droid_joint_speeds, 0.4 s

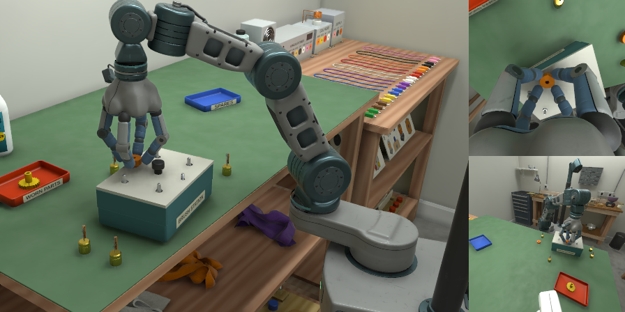R joints 14 -44 21 56 1 103 -157, 568 162 1170, 0 0 -100, -99 -12 0, 30, tips 0 -24 158, 25 0 157, 0 25 157, -25 0 158. Torso joints 591. Base. Camera 151 1064 1653, 21 -87 -44, -97 -26 5

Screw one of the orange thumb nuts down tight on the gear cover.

[0.04, -0.05, 0.01, 0.03, -0.05, -0.03, 0.81, 0.93, 0.000, 0.026, -0.014, -0.035, 0.000, -0.019, 0.000, -0.035, -0.019, 0.035, 0.000, -0.019, 0.002, 0.000, 0.000, 0.000]
